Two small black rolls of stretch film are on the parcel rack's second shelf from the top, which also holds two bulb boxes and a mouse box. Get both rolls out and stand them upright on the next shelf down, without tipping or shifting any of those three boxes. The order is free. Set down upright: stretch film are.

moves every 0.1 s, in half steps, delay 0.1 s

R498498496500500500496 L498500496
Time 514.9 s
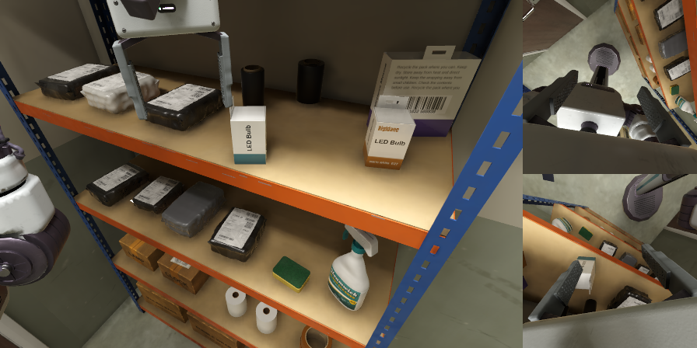C538 R471538335500600500405500470104e407494329 L341537354500600500595500530104e295498310

R495498488496494500500
R492500473490486497500
R489500461486478495500
R490500457482474494500 L496498496
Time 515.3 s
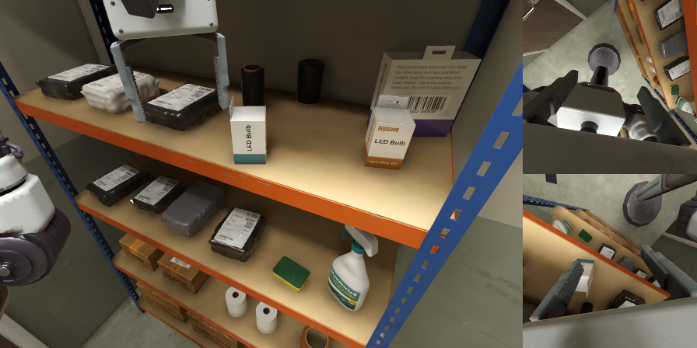C538 R471538332501600495407499464100e405494330 L341537354500600500595500530104e295498310

R492500453478468494500
R496502451474462496500
R504502450468454495500
R516504451464444495500
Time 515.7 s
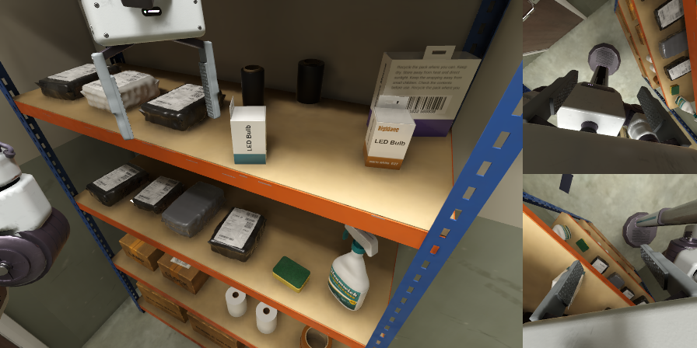C538 R470538323507598481419495442100e398494331 L341537354500600500595500530104e295498310

R530504456460438493500
R543504464462436493500
R560504481465434489500
R578506501469432483500e476502496
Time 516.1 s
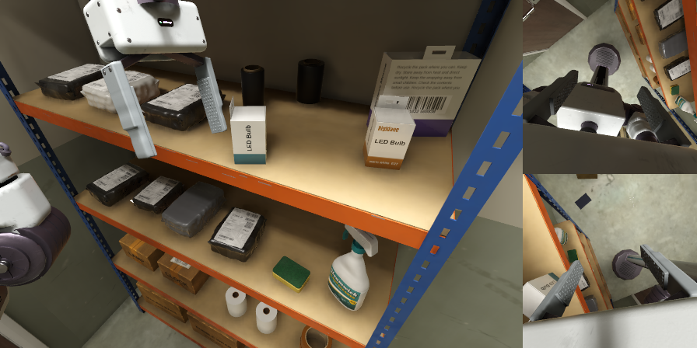C538 R477540315525589462450478416100e392495333 L341537355500600500595500530104e295498310

R596504530476434474500e477506508
R607498561485438467500e484510523
R605494589493442463500e495512538
R595490606499446464500e500516550
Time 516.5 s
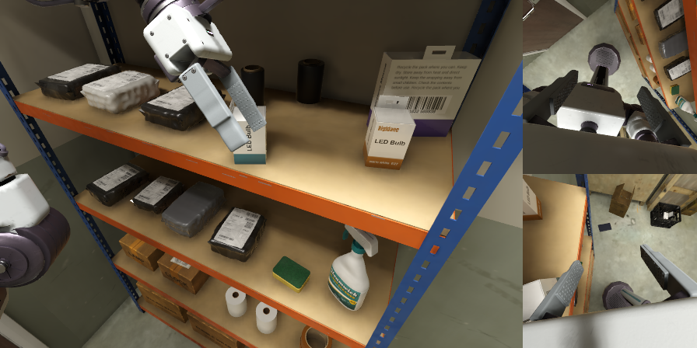C538 R497540324557576467487470406100e389496335 L341537354500600500595500530104e295498310

R578492617503450468500e507518557
R564496624504452474500e514514543
R551502629506452480500e522504520
R541506630507452485500e530498503
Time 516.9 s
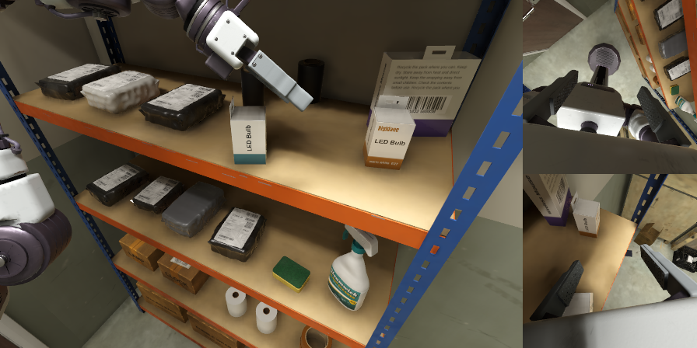C538 R513540349578562492514470406100e391500345 L341537355500600500595500530104e295498310

R533512631509450489500e537500511
R527518633511450493500e547502514
R523522636514450497500e556506521
R518526638516450501500e569506514
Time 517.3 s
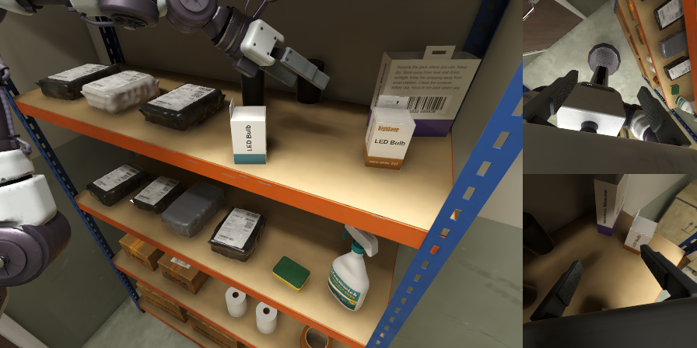C538 R519543377579557523544473414100e398500348 L341537354500600500595500530104e295498310

R514528638518448504500e581510515
R510528637522448506500e593514512
R505528629525450508500e599522514
R500528620529450511500e605530517
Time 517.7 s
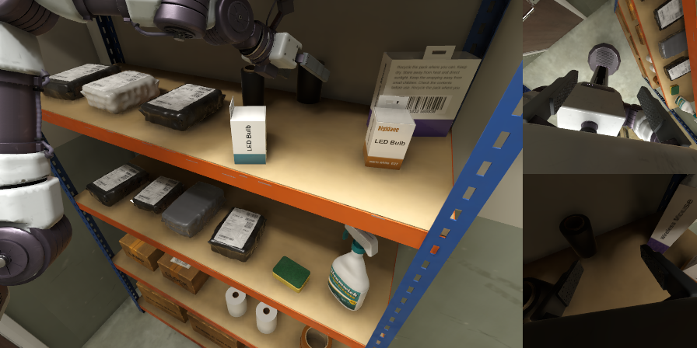C538 R522549406563554555572485432100e414502351 L341537355500600500595500530104e295498310

R498522596525458508500e593536520
R496516570522470506500e571534520
R492506542516482505500e545526514
R493500515508492503500
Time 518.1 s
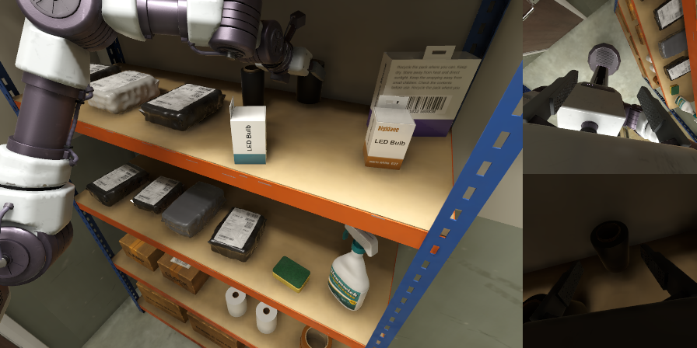C538 R522554425543547577588499452100e431508355 L341537354500600500595500530104e295498310

hold
hold
hold
hold
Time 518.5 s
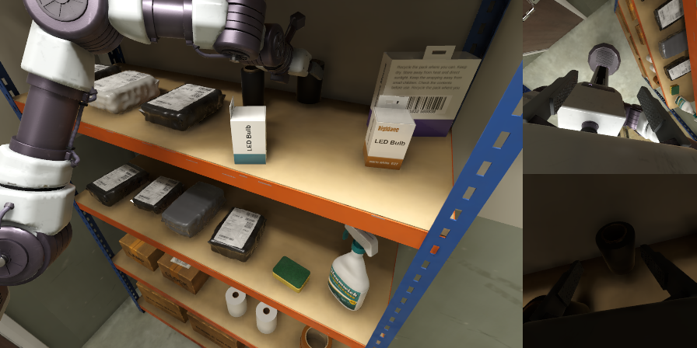C538 R521554426541546579589500454100e433509356 L341537354500600500595500530104e294498310

hold
R500498496
hold
R497496494
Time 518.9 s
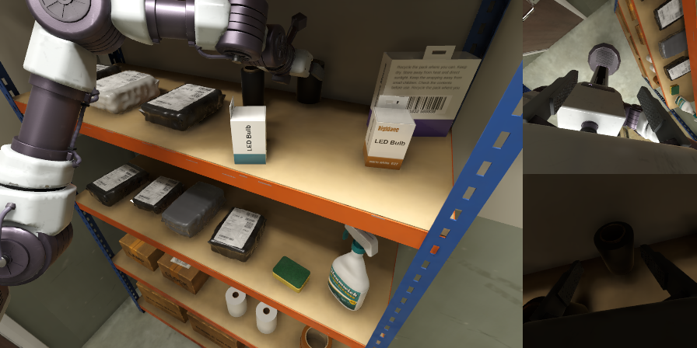C538 R522554426541546579589500454100e434509356 L341537355500600500595500530104e295498310

hold
hold
R500498496
R502500498
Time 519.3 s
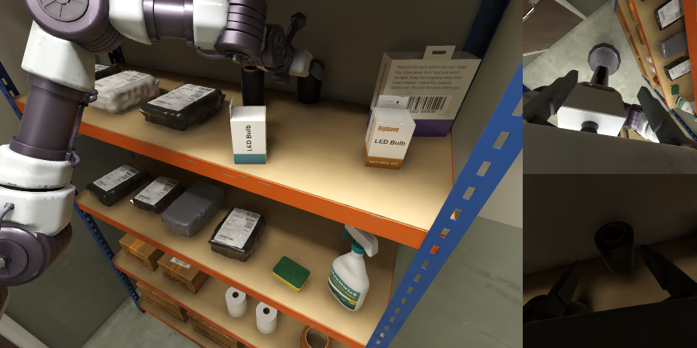C538 R522554425541546579589500454100e434509355 L341537354500600500595500530104e295498310

R512506505
R521512514
R528520522
R530524529
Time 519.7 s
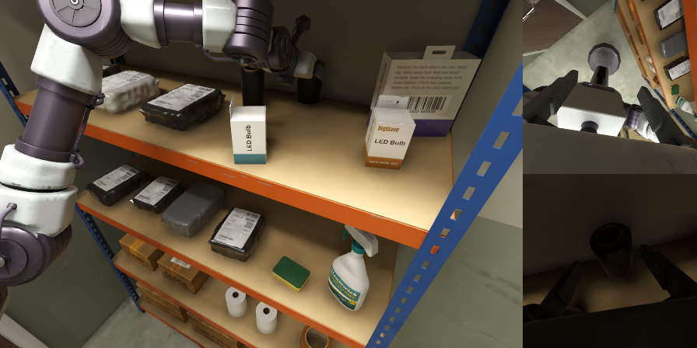C538 R525556428541546579589500454100e437511356 L341537354500600500595500530104e295498310

R524522530
R516518525
R508512519
R507508515
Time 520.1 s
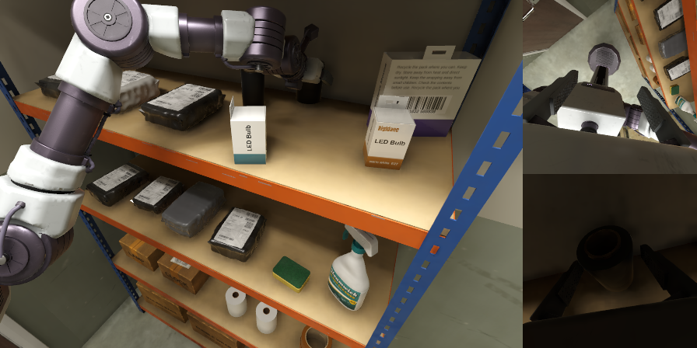C538 R530562434541546579589500454100e442516360 L341537355500600500595500530104e295498310

hold
R500500500
R498498496500500500460
R498498496500500500460
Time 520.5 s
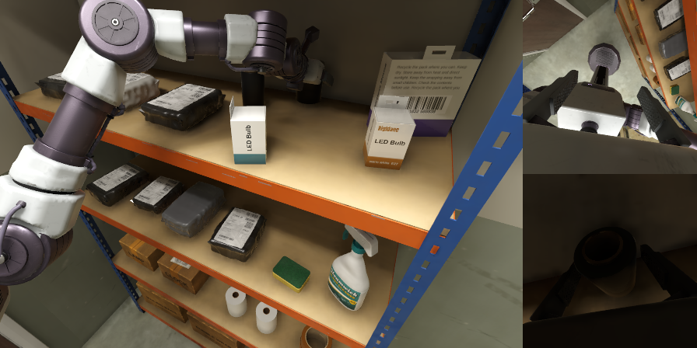C538 R531563436541546579589500454100e444518361 L341537354500600500595500530104e295498310

R498498496500500500460
R498498496502500500460
R498498496500500500460
R498496496500500500460
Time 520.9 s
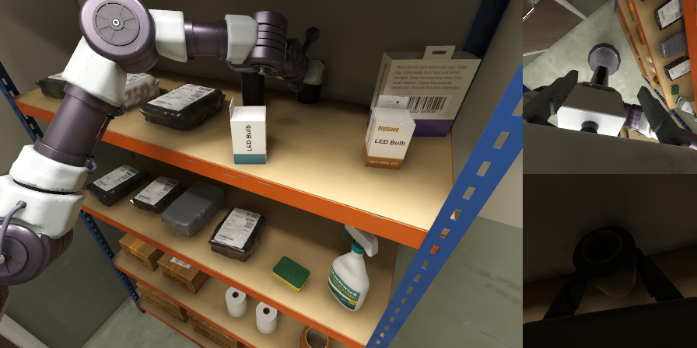C538 R531563436541546579589500454068e444518361 L341537354500600500595500530104e295498310

R498496496500500498460
R498496496500500498490
R496496496500500500490
R496488496500500500490
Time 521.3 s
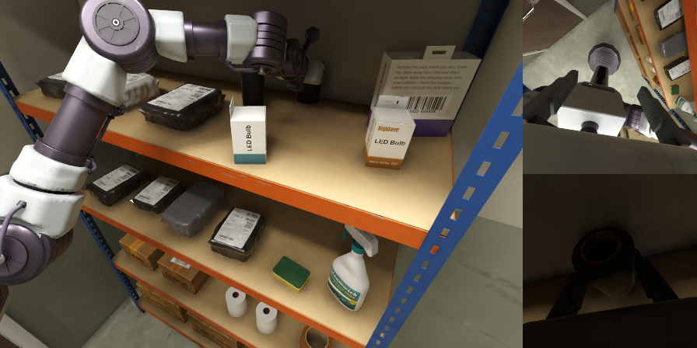C538 R531563436541546579589500454067e444518361 L341537354500600500595500530104e295498310

R497472494
R493464487
R488468479
R488476481
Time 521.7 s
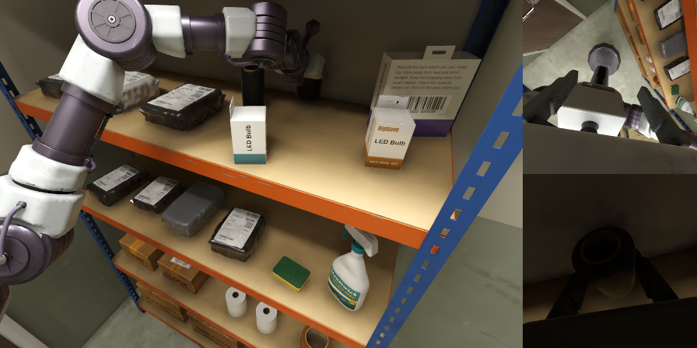C538 R531559435541546579589500454067e443517360 L341537355500600500595500530104e294498310

hold
hold
R498498498
hold
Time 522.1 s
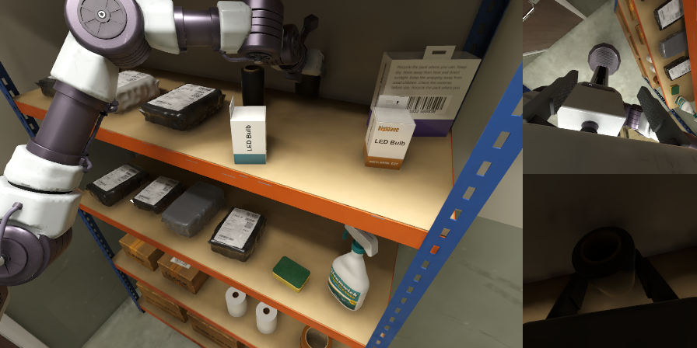C538 R530557434541546579589500454067e442515359 L341537354500600500595500530104e294498310

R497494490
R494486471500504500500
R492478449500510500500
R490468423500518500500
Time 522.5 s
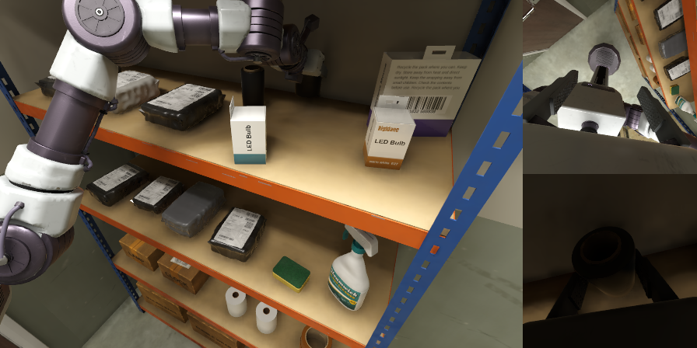C538 R530556431543546578588500452067e441514358 L341537355500600500595500530104e294498310

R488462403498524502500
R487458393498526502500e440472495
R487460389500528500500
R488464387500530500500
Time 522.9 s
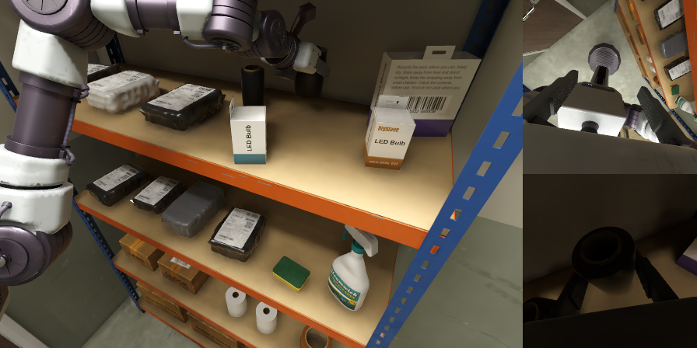C538 R528548411555547569579500438067e430508355 L341537354500600500595500530104e294498310

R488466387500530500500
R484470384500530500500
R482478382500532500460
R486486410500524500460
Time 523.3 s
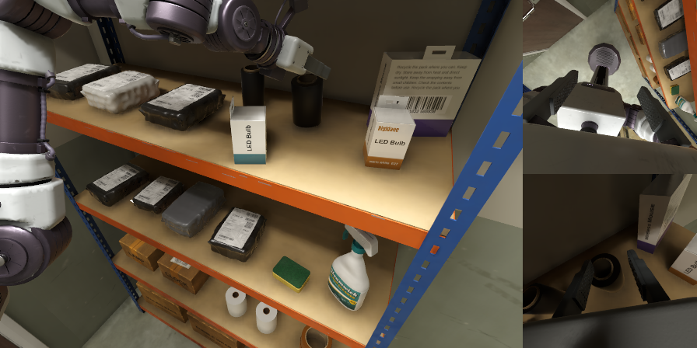C538 R525542389568546557564500423057e417503353 L341537354500600500595500530104e295498310

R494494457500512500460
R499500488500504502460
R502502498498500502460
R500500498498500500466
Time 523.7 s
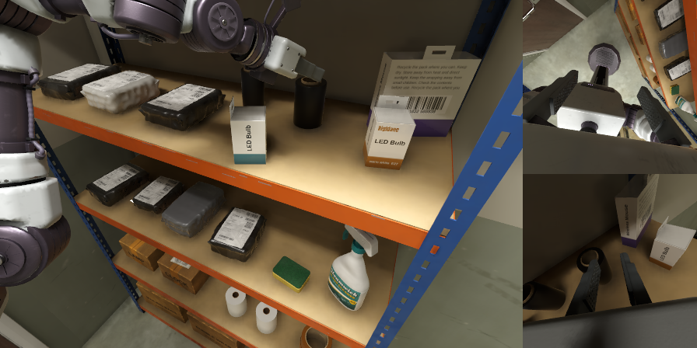C538 R524541380573546551557501418030e412502352 L341537354500600500595500530104e295498310

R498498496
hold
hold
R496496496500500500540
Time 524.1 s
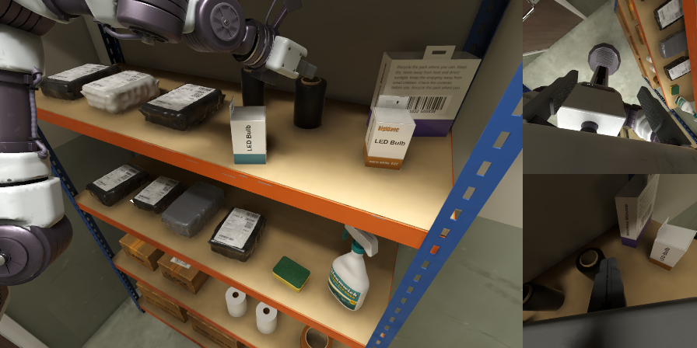C538 R524541380573546551557500418000e412502352 L341537354500600500595500530104e295498310

R498498498500500500540
R500500498500500500540 L500500498
R500500496500500500540
R498498496500500500540
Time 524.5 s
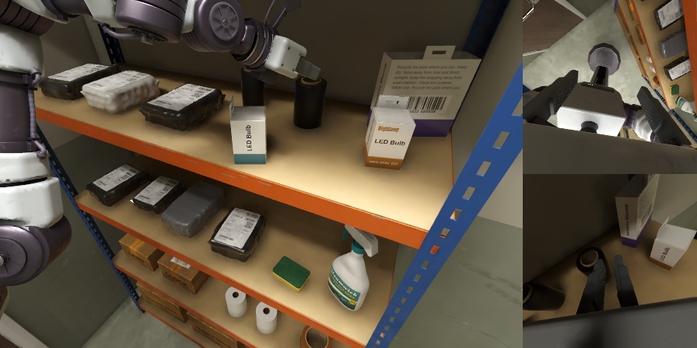C538 R524541381573546551557500418021e412502353 L341537354500600500595500530104e295498310

R496496496500500500540
R496496496500500500540
R496498496500500500540
R498498496502500500540
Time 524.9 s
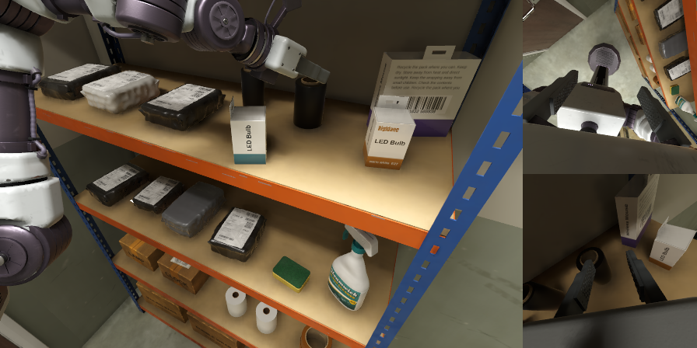C538 R524541380573547550557499418057e411502352 L341537354500600500595500530104e295498310

R498498496502500500536
hold
R498498496
hold
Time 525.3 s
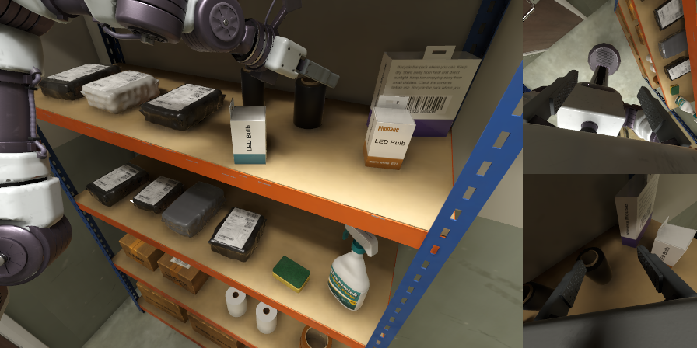C538 R524541380573546551557500418093e412502352 L341537354500600500595500530104e295498310

hold
R497500506500498500500
R496504524504496502500
R496512546505492506500
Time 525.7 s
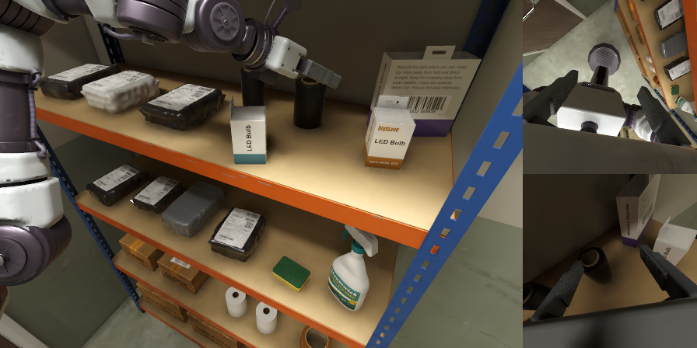C538 R524541382572546551558500418098e412502352 L341537354500600500595500530104e295498310

R499524562505490508500
R506538567501492508500
R515550557497496508500
R518552544494500505500
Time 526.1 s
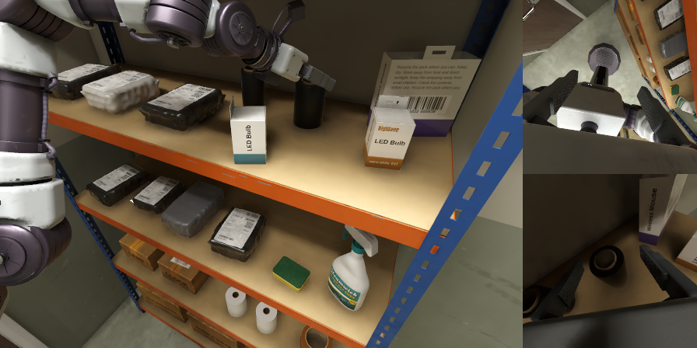C538 R525548395566549556562505422098e416505356 L341537354500600500595500530104e295498310

R518546526492502503500
R517538511490502501500
R514530503492502499500
R512522499494504499500
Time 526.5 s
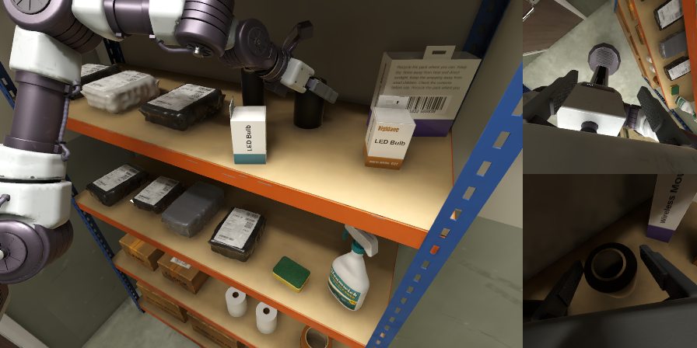C538 R529558401566555552561502421098e420510363 L341537355500600500595500530104e295498310

hold
hold
hold
R496498496500500498460
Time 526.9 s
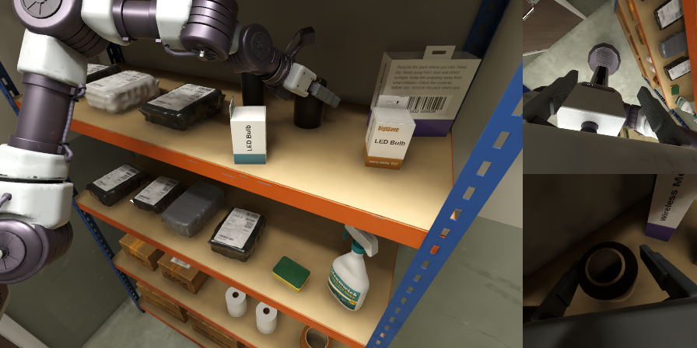C538 R530560401567556550560500420098e422512366 L341537354500600500595500530104e295498310

R498498496500500500460
R498498498500500500460
R498498498500500500460
R498498496500498500460
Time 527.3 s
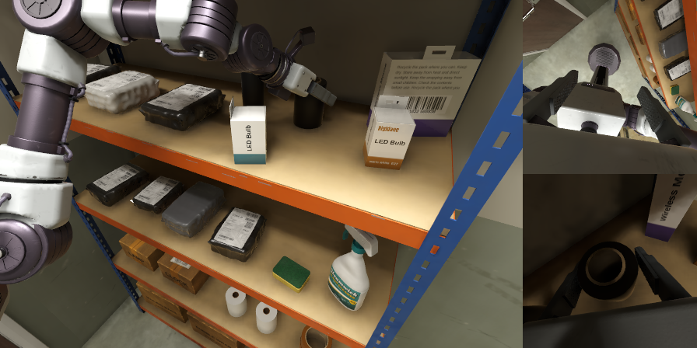C538 R530560401567555550560500420077e422512366 L341537354500600500595500530104e295498310

R498496496500498500460
R498496496500500500490
R498496496500502500490
R496490496502500500490
